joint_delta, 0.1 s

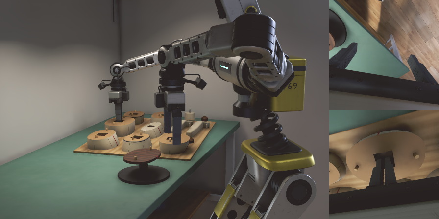R joints 103 79 -121 69 -81 74 14, 393 -586 75, 0 0 -100, -43 -90 0, 5. L joints 132 54 -125 132 -71 76 -112, 320 200 199, 0 0 -100, 0 100 0, 110. Torso joints 379. Base. Camera 566 1414 524, -18 -96 -20, -98 18 0

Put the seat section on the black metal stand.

R465489494484517463491503 B500500500
